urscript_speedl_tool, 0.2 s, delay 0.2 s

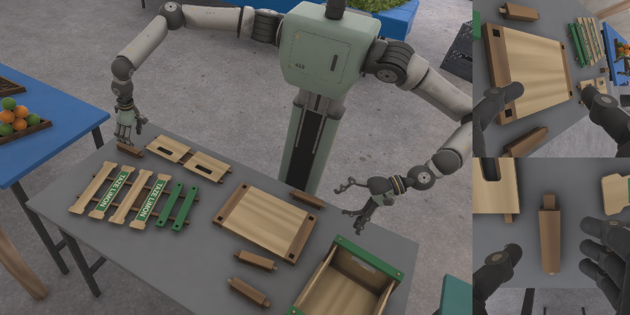R -366 917 1054, 1 100 0, -44 1 -90, 55, tips 0 -38 145, 23 35 146, 0 35 146, -23 35 146. L 385 817 675, -88 46 -6, -42 -75 51, 54, tips 0 38 145, 23 -102 130, 0 -34 147, -23 -102 130. Base. Camera 1827, 4 69 72, 100 -6 0

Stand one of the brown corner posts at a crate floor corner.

speedl(in_tool([-0.009, -0.004, 0.025, -0.01, 0.00, 0.03]), a=5) # right
rq_move(145) # right
set_thumb([0.000, 0.000, 0.000]) # right
set_index([0.000, 0.000, 0.000]) # right
set_middle([0.000, 0.000, 0.000]) # right
set_ring([0.000, 0.000, 0.000]) # right
speedl(in_tool([0.000, 0.000, 0.000, 0.00, 0.00, 0.00]), a=5) # left
rq_move(146) # left
set_thumb([0.000, 0.000, 0.000]) # left
set_index([0.000, 0.000, 0.000]) # left
set_middle([0.000, 0.000, 0.000]) # left
set_ring([0.000, 0.000, 0.000]) # left
set_base([0.000, 0.000, 0.00])
